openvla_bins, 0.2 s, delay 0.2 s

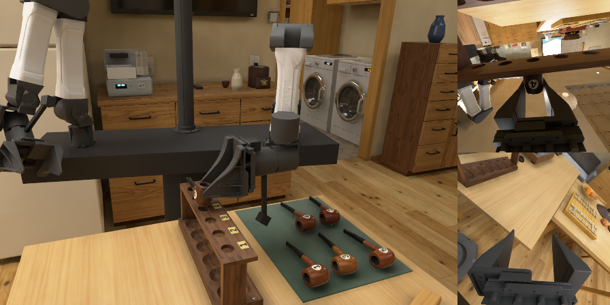R -401 36 733, 48 75 -45, -60 -10 -80, 75. L -46 75 674, -93 13 -34, 37 31 -88, 34. Camera 447, 2 -94 -35

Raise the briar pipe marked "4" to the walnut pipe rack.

128 128 128 128 128 128 255 127 132 128 133 129 117 83
